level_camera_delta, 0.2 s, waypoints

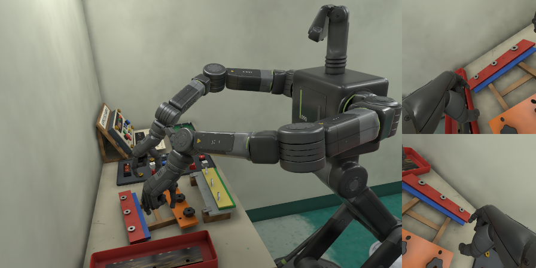R -231 525 948, 0 100 0, -94 0 -33, 37, tips 15 11 124, 15 82 125, 6 44 74, -10 40 66, -22 39 60. L -155 527 731, 1 100 1, 94 -1 33, 37, tips 15 -11 124, 15 -82 125, 6 -43 74, -10 -40 66, -22 -39 60. Base. Camera 637, -3 38 92, 100 7 0

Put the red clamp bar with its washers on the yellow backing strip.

R457512482500497500501t500500500m500500500r500500500l501501500 L463512484500497501501t500500500i500500500m500500500r500500500l500500500 B500500500
